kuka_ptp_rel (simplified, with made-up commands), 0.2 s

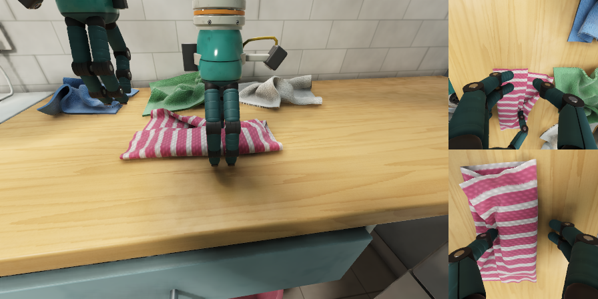R joints 86 39 -76 92 88 -84 -103, 451 -61 900, -4 1 -100, -99 12 5, 85, tips 0 -52 145, 12 50 147, -12 50 146. L joints 107 41 -98 79 -71 73 49, 520 88 965, 0 -1 -100, 99 -11 0, 31, tips 0 24 145, 12 -24 146, -12 -23 146. Torso joints 485. Base. Head -11 35. Camera 195 -17 1059, 80 -16 -57, -19 -98 0

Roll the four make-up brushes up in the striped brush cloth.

R: PTP_REL {A1 -0.08, A2 0.34, A3 -0.09, A4 2.38, A5 -0.24, A6 0.07, A7 2.05}
R: GRIP(83.7)
L: PTP_REL {A1 0.20, A2 0.72, A3 -0.13, A4 2.34, A5 -0.38, A6 -0.56, A7 1.58}
L: GRIP(30.4)
